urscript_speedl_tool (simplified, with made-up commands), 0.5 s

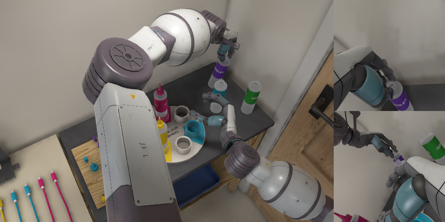R 110 808 607, -78 20 59, 61 0 80, 63, tips 21 17 153, 34 99 154, 9 100 154. L 215 780 830, 4 100 3, -54 5 -84, 2, tips 18 -49 150, 35 -80 155, 8 -63 148. Base. Camera 1757, -1 81 59, 100 1 0

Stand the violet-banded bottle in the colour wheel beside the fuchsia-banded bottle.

right: speedl(in_tool([0.000, 0.000, 0.000, 0.00, 0.00, 0.00]), a=5)
right: rq_move(121)
right: set_thumb([0.000, 0.000, 0.000])
right: set_index([0.000, 0.000, 0.000])
right: set_middle([0.000, 0.000, 0.000])
left: speedl(in_tool([-0.004, 0.020, -0.044, 0.00, 0.00, 0.00]), a=5)
left: rq_move(255)
left: set_thumb([0.000, 0.033, 0.020])
left: set_index([0.002, -0.014, 0.008])
left: set_middle([0.001, -0.018, 0.012])
set_base([0.000, 0.000, 0.000])
